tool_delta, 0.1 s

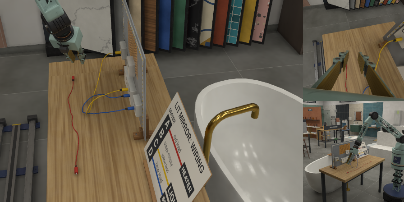R -348 1017 1669, 8 85 53, 98 3 -19, 36. Camera 1951, 0 61 80, 100 -1 0

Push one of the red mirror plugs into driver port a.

R477487514511504484500
